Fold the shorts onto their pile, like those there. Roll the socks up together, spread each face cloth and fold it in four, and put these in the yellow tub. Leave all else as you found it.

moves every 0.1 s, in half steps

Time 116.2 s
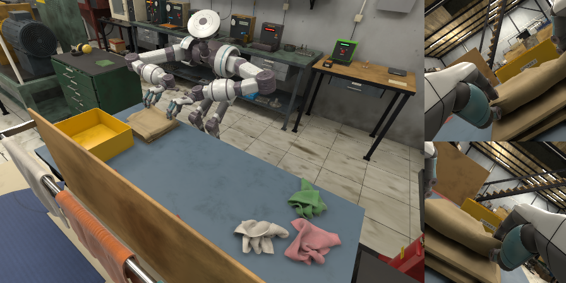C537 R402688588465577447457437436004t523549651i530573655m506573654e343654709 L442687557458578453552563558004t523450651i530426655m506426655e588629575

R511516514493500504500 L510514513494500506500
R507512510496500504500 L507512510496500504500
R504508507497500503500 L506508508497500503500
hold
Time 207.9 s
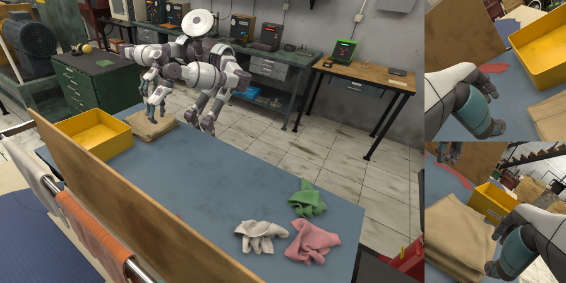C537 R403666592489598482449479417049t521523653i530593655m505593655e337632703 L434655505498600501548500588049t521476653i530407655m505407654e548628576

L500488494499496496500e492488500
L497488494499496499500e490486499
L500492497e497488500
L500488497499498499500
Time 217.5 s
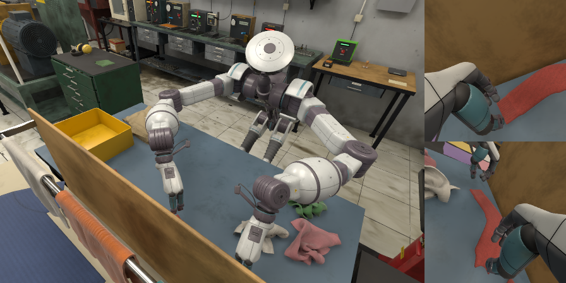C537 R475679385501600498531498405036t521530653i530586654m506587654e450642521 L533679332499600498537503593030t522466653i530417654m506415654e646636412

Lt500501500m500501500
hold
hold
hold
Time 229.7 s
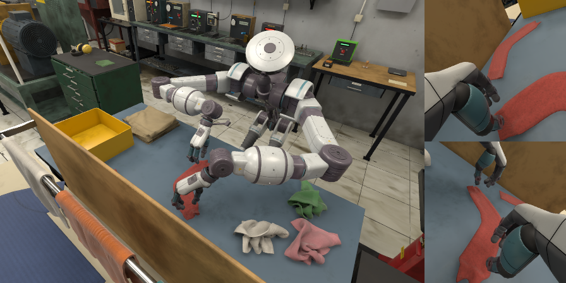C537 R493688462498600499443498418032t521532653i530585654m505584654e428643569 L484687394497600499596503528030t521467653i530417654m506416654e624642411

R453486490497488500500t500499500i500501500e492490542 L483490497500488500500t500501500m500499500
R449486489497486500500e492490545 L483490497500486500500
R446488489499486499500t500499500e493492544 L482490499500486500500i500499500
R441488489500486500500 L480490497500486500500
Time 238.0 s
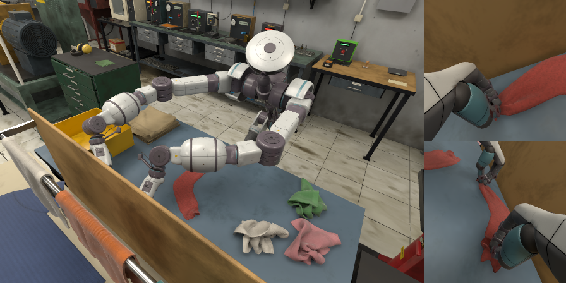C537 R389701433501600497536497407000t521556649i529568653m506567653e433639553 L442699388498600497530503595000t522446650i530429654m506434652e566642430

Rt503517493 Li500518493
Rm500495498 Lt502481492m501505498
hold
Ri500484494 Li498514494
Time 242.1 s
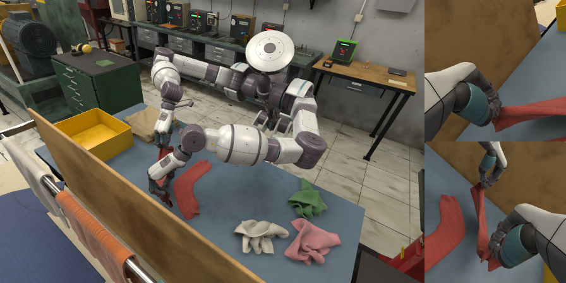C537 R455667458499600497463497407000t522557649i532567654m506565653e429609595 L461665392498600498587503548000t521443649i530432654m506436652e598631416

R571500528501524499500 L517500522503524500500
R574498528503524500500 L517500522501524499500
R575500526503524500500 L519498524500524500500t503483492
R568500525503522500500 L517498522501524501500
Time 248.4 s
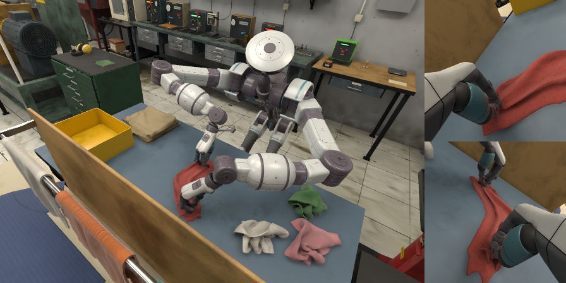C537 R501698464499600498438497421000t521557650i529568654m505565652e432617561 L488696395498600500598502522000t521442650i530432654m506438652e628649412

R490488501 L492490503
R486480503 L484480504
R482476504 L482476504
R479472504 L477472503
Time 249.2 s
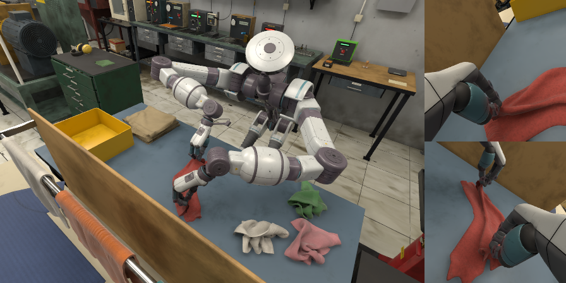C537 R493688465499600498438497421000t521557650i529568654m505565652e430614571 L481687397498600500598502522000t521442650i530432654m506438652e621646412

R470462504 L469464506e470476502
R469462506 L469462506
R469462506 L469462506
R475470506 L475472506
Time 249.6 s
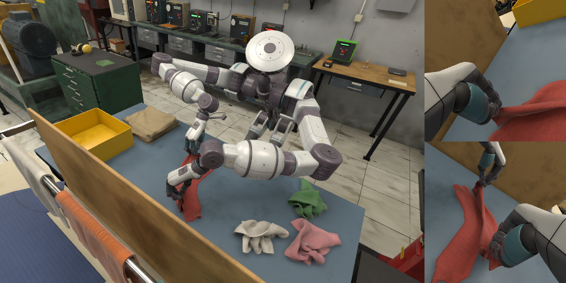C537 R487681466499600498438497421000t521557650i529568654m505565652e430611577 L475680398498600500598502522000t521442650i530432654m506438652e614641412

R482478504 L483476503499500501500
R503488500 L500486500
R518494496 L518496496
R532500493 L532502493
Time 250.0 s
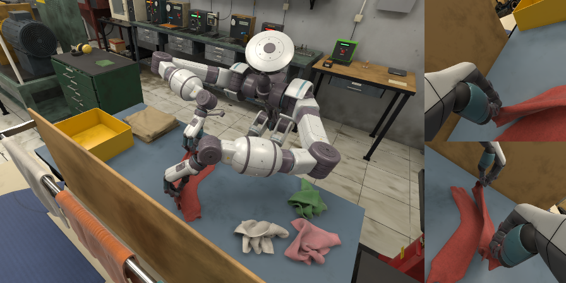C537 R486678467499600498438497421000t521557650i529568654m505565652e430610579 L474676399497600499598503522000t521442650i530432654m506438652e613640412

R535506493 L535506493
R532516493e508492466 L532514493
R528526494e507498465 L528524494e528506497
R524534496 L524534496
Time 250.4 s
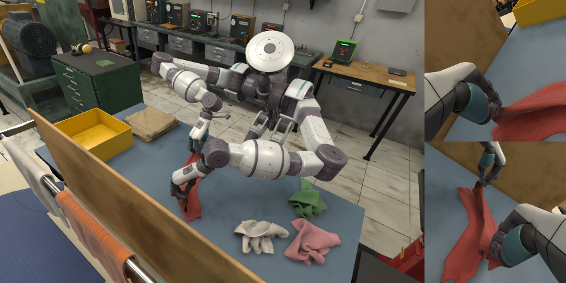C537 R493680465498600498438497421000t521557650i529568654m505565652e431609572 L481679397497600499598503522000t521442650i530432654m506438652e620642411

R523536494 L524536496
R524536496 L524540496501500499500
R525534494 L525534494
R527532496 L525528494
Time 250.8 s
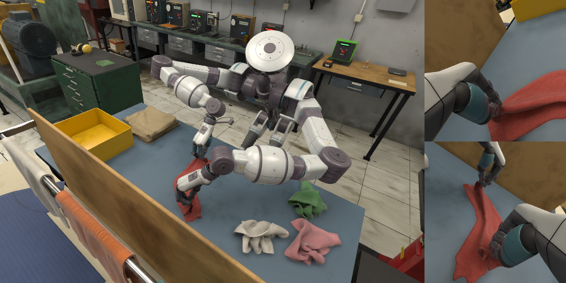C537 R497686464499600498438497421000t521557650i529568654m505565652e432612566 L485686396497600500598503522000t521442650i530432654m506438652e625645411

R527530496 L527528496
R525528494e511508463 L528530494
R525530494e511506466 L527530496
R521526496 L521526496e523510500
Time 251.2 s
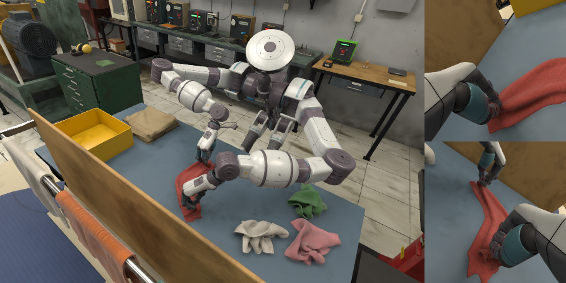C537 R503693463498600498438497422000t521557650i529568654m505565652e433614559 L490691395497600499598503522000t521442650i530432654m506438652e631647412

R518526498 L520530497
R511512494 L510510496
R508514500 L510514501
hold
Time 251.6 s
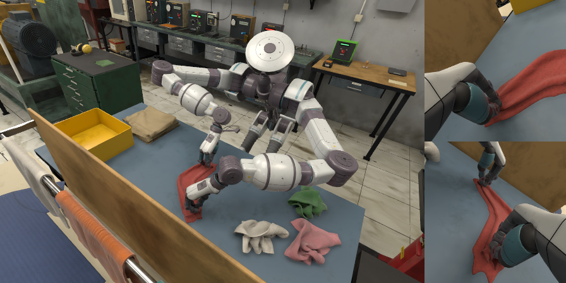C537 R506697463499600498438497421000t521557650i529568654m505565652e434616555 L493696395497600500598503522000t521442650i530432654m506438652e634649412

hold
hold
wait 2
R500502500t503517493m501495498 Lt504483492i499518492
Rt502508497i500489496m501498499 Lt503492497i499512496m500501500
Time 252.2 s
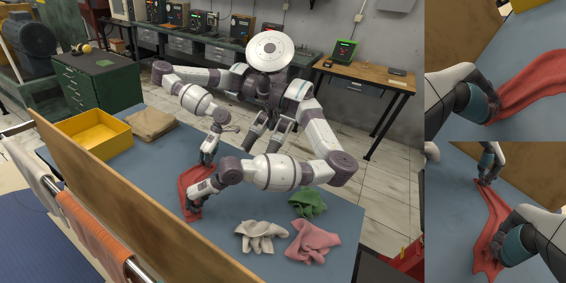C537 R506697462499600498438497421000t521557650i529568654m505565652e434616555 L494696394498600500598503522000t521442650i530432654m506438652e634649412

Rt501496502i501497499m500502501 Lt501505502i499503499m500495502
Rt500490503i501501500m500504501 Lt501512503i500499500m500493502
Rt501489503m500504502 Li500499500
Rt501493502i500501501 Lm500497501
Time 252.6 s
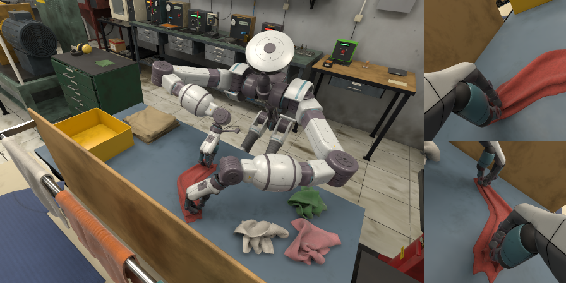C537 R506698462499600498438497421000t521548653i530569654m506569654e434616555 L494696394498600500598503522000t521451653i530431655m506431654e634649412

Rt500495501i500504501m500504501 Lt500504501i500498500m500497501
Rm500503500 Lt500503500i500497500m500497500
Rt500498500
hold
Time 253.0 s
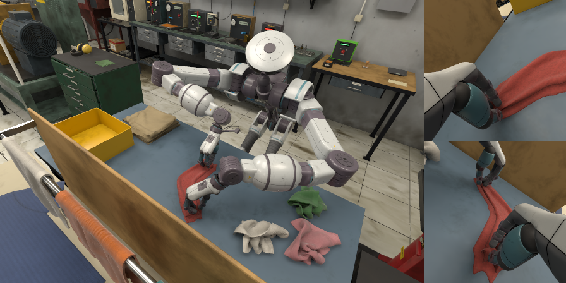C537 R506697462499600498438497421008t521544653i530572655m506572655e434616555 L494696394498600500598503522007t521456653i530428655m506428654e634649412

R500498500t500499500i500501500m500502500 Lt500502500i500498500m500498500
Rt500497500i500503500m500503500 Lt500504500i500497500m500496500
Lt500503500m500497500
hold
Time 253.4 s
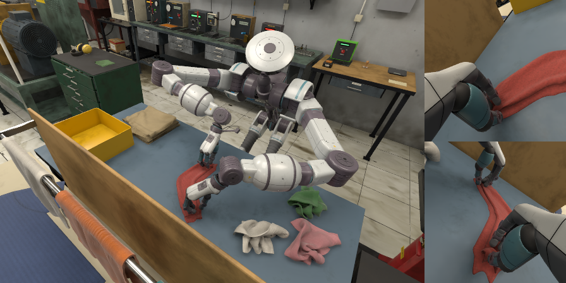C537 R506697462499600498438497421014t521541653i530575655m506575655e434616555 L494696394498600500598503522014t521459653i530425655m506425654e634649412

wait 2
Rt500498500i500502500m500502500 L500498500t500503500i500497500m500497500
R500498500t500497500i500503500m500503500
R501494501t500499500i500501500m500501500 L500492500
R501484501t501496500i500503500m500504500 L500484500t500503500i500497500m500497500
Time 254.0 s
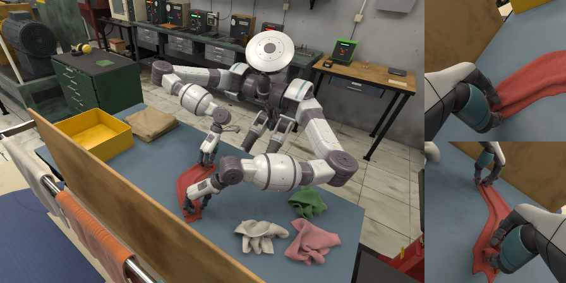C537 R506697462499600498438497421018t521539653i530577655m506577655e434616555 L494696394498600500598503522019t521462653i530423655m506422654e634649412

R503478503t501498500i500501500m500502500 L500476500
R503472503t500495500i500505500m500505500 L500472500t500503500i500497500m500497500
R503474503t500499500i500501500m500501500 L500470500i500498500
R503476503t500496500i500504500m500504500 L500472500500502500500
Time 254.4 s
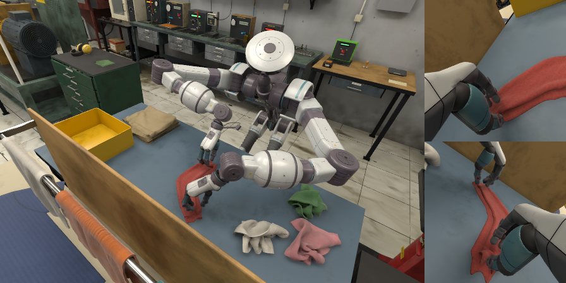C537 R506692463499600498438497421026t521535653i530581655m506581655e434614556 L494690394497600500598503522026t521465653i530419655m506419654e633647411

R501480504t500499500i500501500m500501500 L503478500500506500500
R503484506t500496500i500505500m500504500 L504480501500510500500
R503484506t500499500i500501500m500501500 L507480501500514500500t501500500i500501500e506488500
R503486508t500496500i500504500m500504500 L508478500500520500500t501496500i500503500m500501500
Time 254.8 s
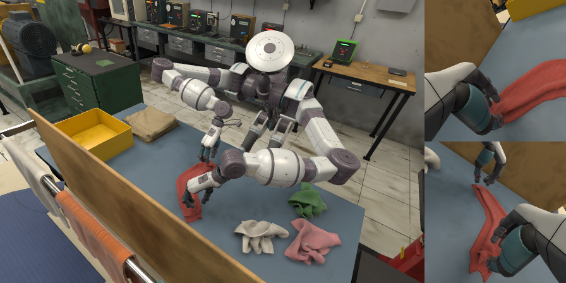C537 R507688464499600498438497421032t521532653i530584655m506584655e434612557 L494686395497600500599503516026t521465653i530419655m506418654e634646411

R504486510499498501500t500499500i500501500m500501500 L511480500501526499500t500499500i500502500m500502500
R506488511t500495500i500504500m500504500 L514484503500530497500t500497500i500502500m500501500
R506488511499498501500t500499500i500501500m500501500 L517484503500534497500t500501500
R506488511499498501500t500496500i500504500m500504500 L518484501501538499500t500499500
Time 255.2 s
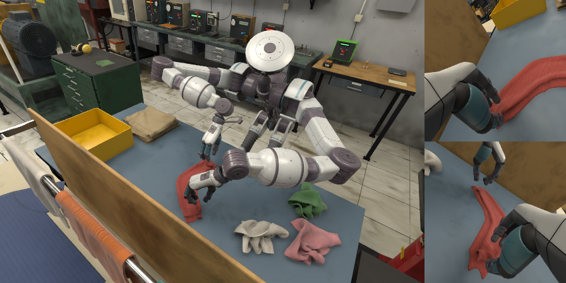C537 R508686466498600497439496421039t521529653i530587655m506588655e434611559 L497682395498600499600502495022t521463653i530421655m506420654e634645411

R506490511t500499500i500501500m500501500e503484506 L518484501501540499500t500496499i500503499m500502500
R506494511499498501500t500495500i500504500m500504500e500488506 L517488503501538499500t500499500i499500500e487498499
R506496511t501498500i500501500m500501500 L514490503500532497500t500499500i500501500m500501500
R503496508500498500500t501496500i500504500m500504500 L510490501500524497500t500502500i500499500
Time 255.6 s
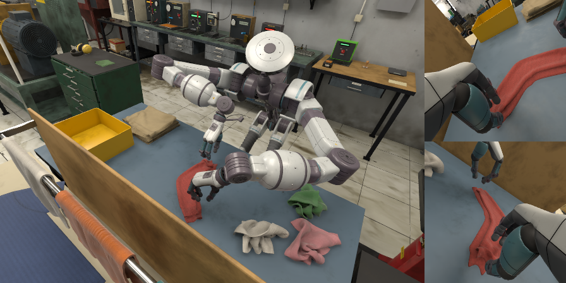C537 R509684468497600496440495420045t521525653i530591655m506591655e434609560 L501679395499600500595501470019t521461653i530423654m506421654e632645411

Rt500496500 L506498503500516497500t500501500i500499500
R501500501t500497500i500503500m500503500 L503500500501508499500
L500500497
hold
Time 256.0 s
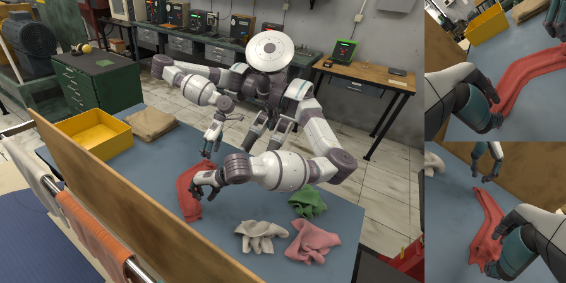C537 R509684469497600496441495420051t521522653i530594655m506594655e434609560 L502679396500600500593500463020t521462653i530422654m506421654e631646411

hold
hold
hold
R494508494
R489520489t500501500i500499500m500498500
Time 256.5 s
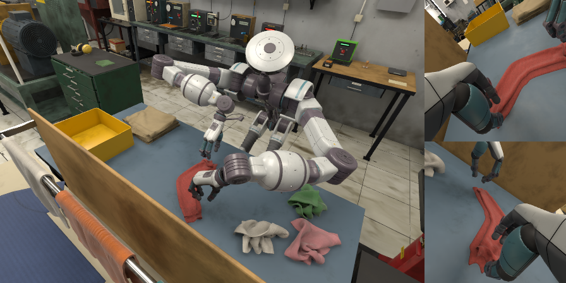C537 R509684469497600496441495420052t521522653i530594655m506594655e434609560 L502679396500600500593500463020t521462653i530422654m506421654e631646411

R481532482
R479536479501500499500t500502500i500498500 L500500500
R479538479m500499500e497518497
R483538483501500499500i500498500m500499500
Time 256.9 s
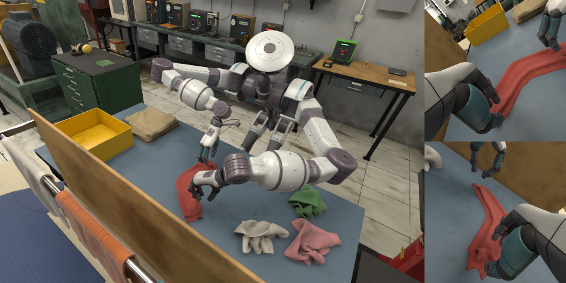C537 R506690465498600497441496420049t521524653i530593655m506592655e433614560 L502679395500600500593500463020t521462653i530422654m506421654e631646411

R490534490t500501500
R496528496
R500526500
R500522500
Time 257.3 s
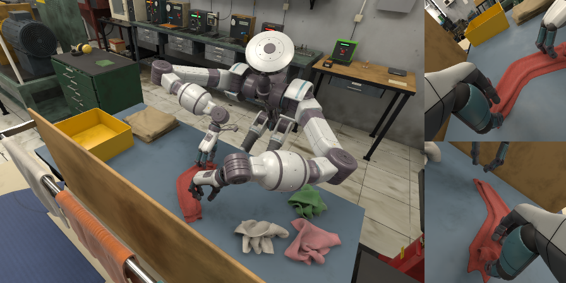C537 R504697464498600497441497420047t522524653i530591655m506592655e433617559 L502679396500600500593500463020t521462653i530422654m506421654e631646411

R500518500
R500512500
R500508500
R500506500
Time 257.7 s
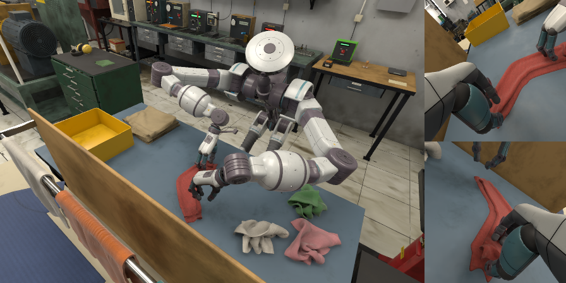C537 R504700464498600497441496420046t521525653i530591655m506591655e432619558 L502679396500600500593500463020t521462653i530422654m506421654e631646411

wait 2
Ri500498500m500499500
Rt500505499i500495499m500498499
R499504499t501511498i500492498m500496499
Rt501512498i499492498m500496499
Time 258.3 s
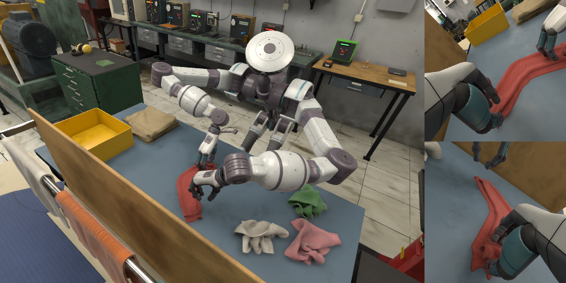C537 R504700463498600497441496420041t521527653i530588654m506590654e432619558 L502679396500600500593500463020t521462653i530422654m506421654e631646411

Rt501515497i499490498m500495499
R500502500t501513497i500491498m500495499
R499502499t501514497i500490498m500493499
R497502497t500508498
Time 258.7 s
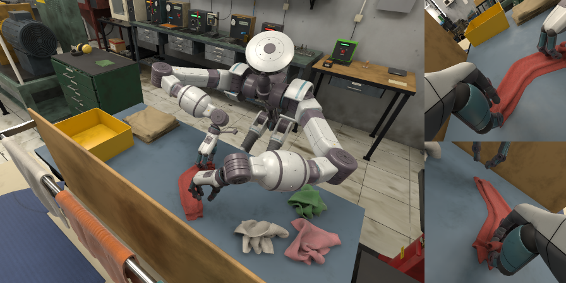C537 R504700463498600497441496420012t523546649i530575652m506582652e432620558 L502679396500600500593500463020t521462653i530422654m506421654e631646411

R497502494t500505499i500495500m500495500
Rt500501500
R497500497t500501500i500497500m500497500
R497500497t500500501i500499500m500498501
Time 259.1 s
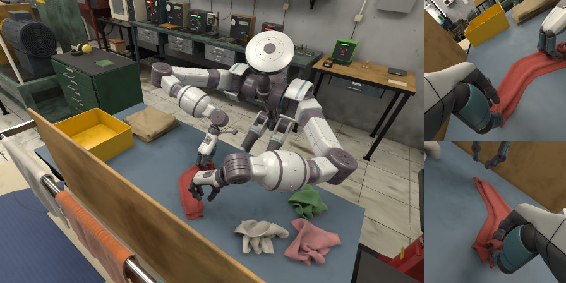C537 R503700462498600497441496420004t523549649i530571652m506577652e432620558 L502679396500600500593500463020t521462653i530422654m506421654e631646411

R497502497t500504500i500497500m500497501e503494497
R499502496t500504500m500498500
R496502496t500509497i500493498m500496499
R496502496t500508498
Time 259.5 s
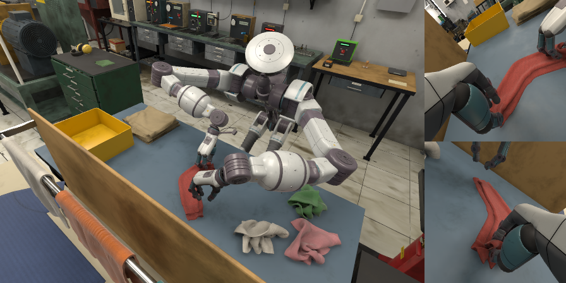C537 R503700462498600497441496420002t523550650i530570652m506574653e433619558 L502679396500600500593500463020t521462653i530422654m506421654e631646411

R496502496t501513496i500490497m500495499
Rt501513495
R496502496t502517493i499486495m501494498
Rt502518493i499485495
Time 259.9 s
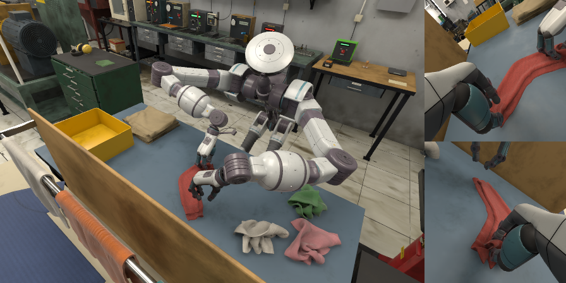C537 R502700461498600497441497420000t523551650i530570653m506571652e433619558 L502679396500600500593500463020t521462653i530422654m506421654e631646411

R496502496m500495498
Rt502520492i500485494m500495498
R496504496i499484494m500494499
hold
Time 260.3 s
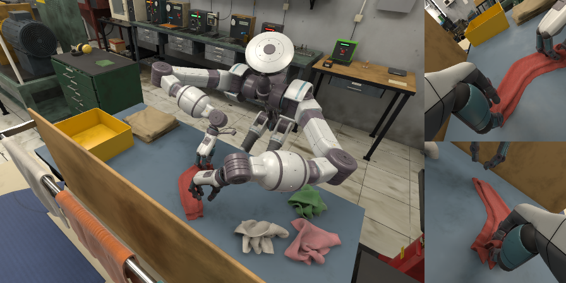C537 R502700461498600497441496420000t523550651i530569653m506569652e432619558 L502679396500600500593500463020t521462653i530422654m506421654e631646411

Rt502521492m500494498
Rt502522491i500483493
R499504499m501494497
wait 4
R499498499504500499500e503488497 Le500492503
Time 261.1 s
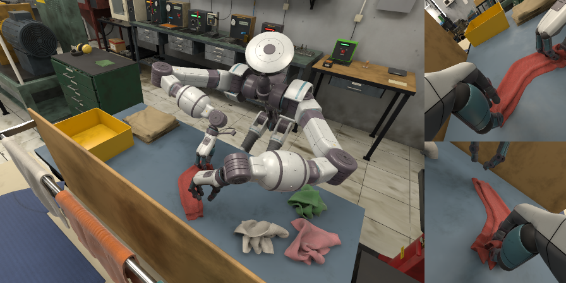C537 R501700460498600497441496420000t522550651i529569654m506568653e432619558 L502679396500600500593500463020t521462653i530422654m506421654e631646411

R499492496507500496500
R496486493511500491500
R494484492514500489500
R491476489515500487500
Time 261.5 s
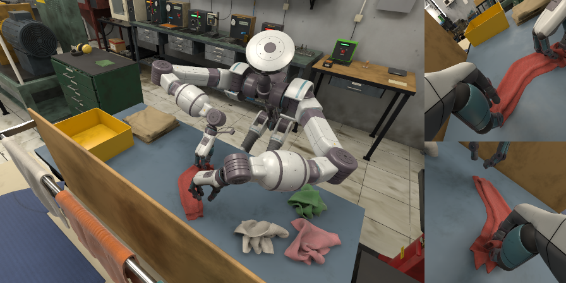C537 R501698460503600504441505420000t522550651i529569654m506568653e433616558 L502679396500600500593500463020t521462653i530422654m506421654e631646411

R491476489518500487500
R491482489520500486500e506484494
R491484486520500486500
R490488485521500484500
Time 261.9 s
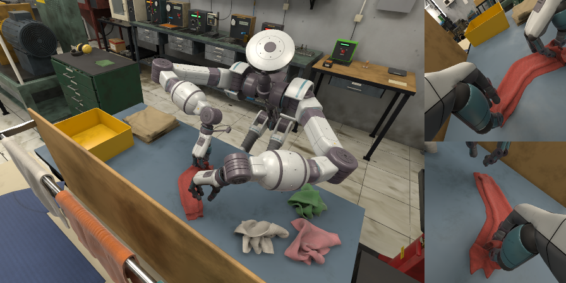C537 R500694458511598515442519421000t522550651i529569654m506568653e434613557 L502679396500600500593500463020t521462653i530422654m506421654e631645412

R489490486521500484500
R489490483520500483500
R489490483520500483500
R489494483521500484500
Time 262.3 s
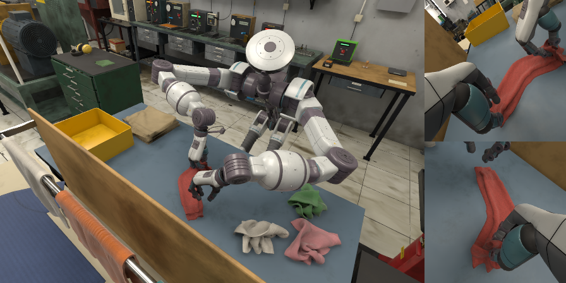C537 R498692455523592531445539426000t522550651i529569654m506568653e435615554 L502679396500600500593500463020t521462653i530422654m506421654e631645412

R487496482520500486500e508502474
R487498482520500486500e510504473
R487502482521500484500e511510469
R487504482521500484500
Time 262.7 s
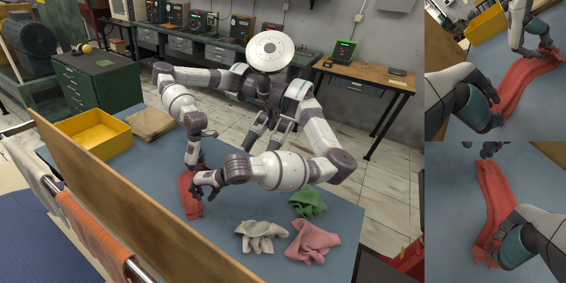C537 R496691453531585542449552432000t522550651i529569654m506568652e436616549 L502679396500600500593500463020t521462653i530422654m506421654e631646411

R484508482520500486500
R486512483520500486500
R486514480520500486500
R487516482518500487500
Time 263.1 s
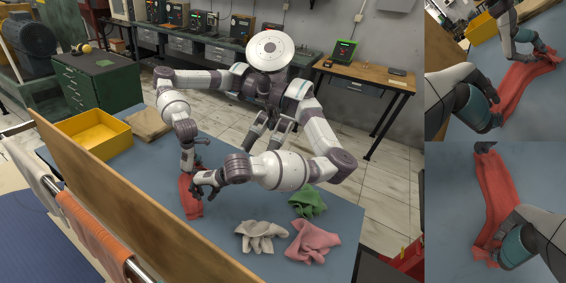C537 R493693449541573555457568441000t522550651i529569654m506568652e439620542 L502679396500600500593500463020t521462653i530422654m506421654e631645411

R489516486517500489500
R491510489511500491500
R496508493508500494500
R496502496
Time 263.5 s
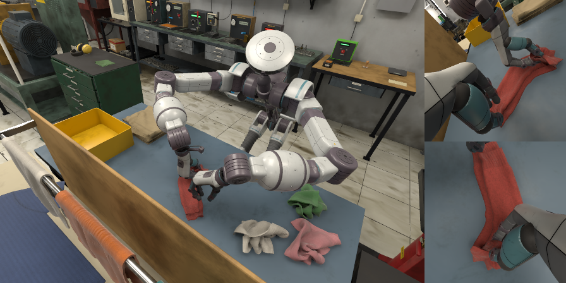C537 R492695447545565561461576448000t522550651i529569654m506568652e441624537 L502679395500600500593500463020t521462653i530422654m506421654e631645411

hold
hold
hold
hold
R499502496
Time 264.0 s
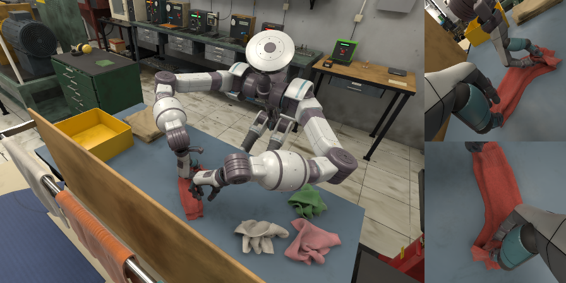C537 R491695447546564562461577449000t522550651i529569654m506568652e441624537 L502679396500600500593500463020t521462653i530422654m506421654e631645411

R494502492e504496493
R491504489e506494491
R490502487t502520492i500484494m500495498
R493502490t502517494i500487495m500497499
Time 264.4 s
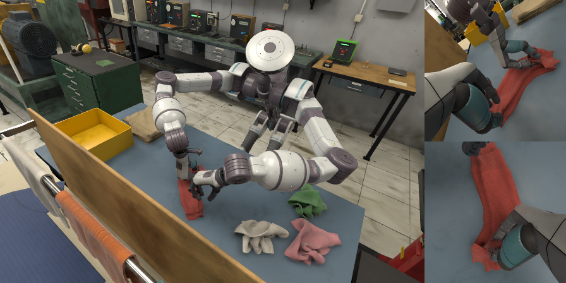C537 R490695445546564562461577449000t522550651i530569654m506568652e442623535 L502679395500600500593500463020t521462653i530422654m506421654e631645411

Rt501515495i500488496
Rt501510497i499492497m500499500
R500496503t500501500i499499499m500502501
R501494504t499491501i500506500m500507501
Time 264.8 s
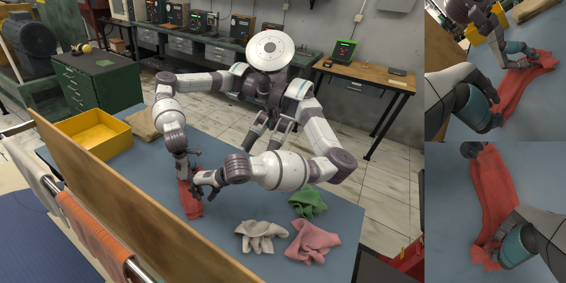C537 R490695444546564562461577449000t522549652i530569654m506569653e442624535 L502679396500600500593500463020t521462653i530422654m506421654e631645411

R504494504t499494502i500504501m500504501
R504496504t499491502i500507501m500505501
R503494503t500496500i500503500
R500494503t500495500i500505500m500505500
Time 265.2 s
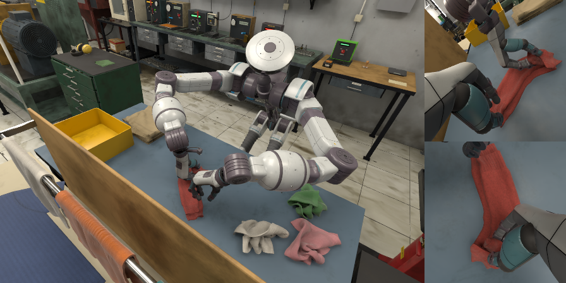C537 R490694445545564562461577449015t521540653i530576655m506575655e442623536 L502679396500600500593500463020t521462653i530422654m506421654e631645411

R501494501t501500500i500499500m499500500
R497496497t500497500i500502500m500502500
R493496490t500499500m500501500
R486496480t500495500i500505500m500505500
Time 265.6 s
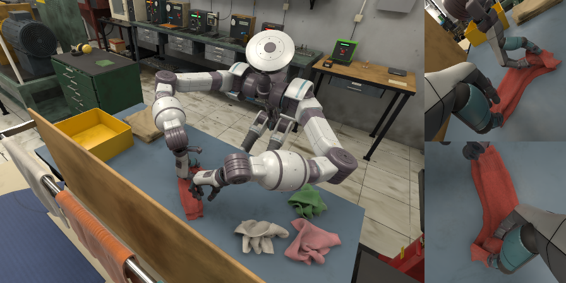C537 R490693445546564562461577449020t521538653i530578655m506578655e442623536 L502679396500600500593500463020t521462653i530422654m506421654e631645411

R483496475t500499500i500501500m500501500
R483494478t500496500i500503500m500504500
R489492483t500499500i500501500m500501500
R494484492494498503500t500496500i500504500m500504500
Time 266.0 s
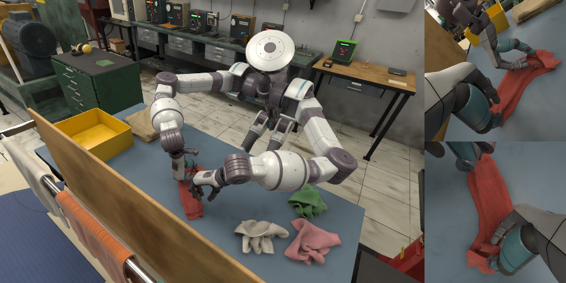C537 R487692440546564562462577449027t521534653i530581655m506582655e444623533 L502679395500600500593500463020t521462653i530422654m506421654e631645411

R500474500489500509500t500499500i500501500m500501500
R503460506480500514500t500496500i500504500m500504500e486462534
R504452507473500519500t500499500i500501500m500501500e485450541
R504452507470500521500t500496500i500504500m500504500
